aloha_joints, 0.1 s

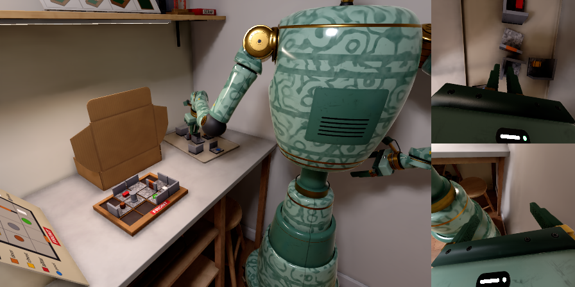R joints -61 31 -4 116 121 -28 51, 112 -198 878, 55 65 -53, 83 -48 27, 110. L joints -13 25 30 102 50 -94 50, 304 555 893, 27 25 -93, 68 -73 0, 16. Torso joints 463. Base. Camera -834 234 1411, 88 16 -45, 17 -98 -1
[-0.234, 0.438, 0.518, 1.775, 0.868, -1.636, 0.879, 0.15, -1.060, 0.540, -0.070, 2.021, 2.114, -0.494, 0.884, 1.00, 0.463, 0.000, 0.000, 0.000]

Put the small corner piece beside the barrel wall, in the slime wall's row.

[-0.228, 0.432, 0.498, 1.737, 0.822, -1.572, 0.855, 0.15, -1.060, 0.540, -0.070, 2.021, 2.114, -0.494, 0.885, 1.00, 0.463, 0.000, 0.000, 0.000]
